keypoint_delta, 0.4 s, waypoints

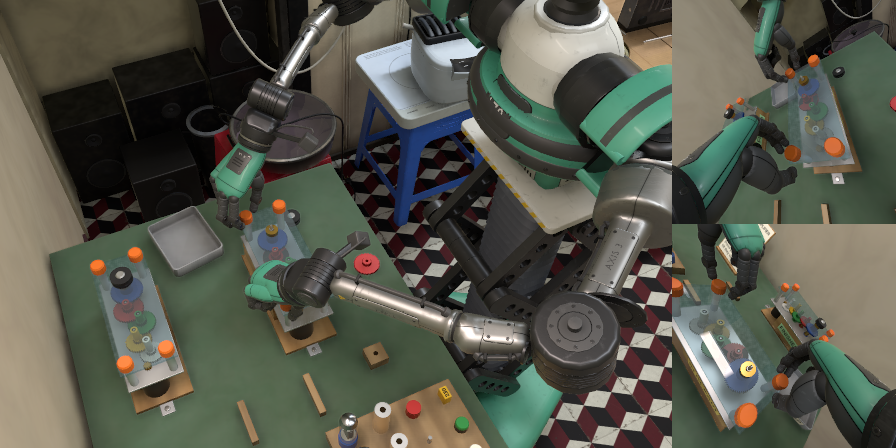R -167 943 795, 0 100 0, -63 0 -77, 29, tips 12 24 125, 23 68 125, 7 69 126, -10 41 65, -22 40 58. L -90 943 598, 0 100 -2, 73 -1 -69, 31, tips 15 -26 124, 20 -75 126, 7 -68 125, -10 -40 66, -21 -39 59. Base. Camera 1085, 0 77 63, 100 0 0

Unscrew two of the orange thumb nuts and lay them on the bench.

R501499500512499462485499533t506503500i500500500m499499499r500499502l501499501 L504499507464502494541500513t500499500i503514497m500500500r500500498l500500500 B500500499
